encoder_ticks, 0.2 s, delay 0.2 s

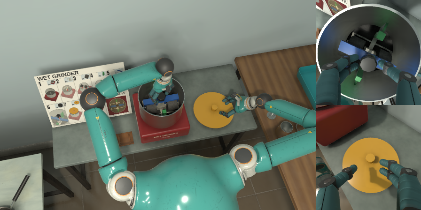R joints 109 117 -105 126 -58 28 -136, 439 -319 88, 37 51 -78, 81 -59 0, 51, tips 0 -35 145, 12 34 147, -12 34 147. L joints 138 45 -81 94 -69 93 13, 476 6 251, 3 3 -100, 40 -91 -2, 45, tips 0 32 145, 12 -30 147, -12 -31 147. Torso joints 356. Base. Camera -155 161 1402, 45 -10 -89, -19 -98 1
3284,3374,850,3481,1383,2363,498,51,0,-35,145,12,34,147,-12,34,147,3617,2560,1121,3119,1261,3102,2194,45,0,32,145,12,-30,147,-12,-31,147,356,0,0,2048

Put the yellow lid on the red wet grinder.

3282,3372,848,3480,1383,2360,496,51,0,-35,145,12,34,146,-12,34,147,3667,2560,1043,3103,1314,3062,2761,45,0,31,145,12,-31,147,-12,-31,147,357,0,0,2048
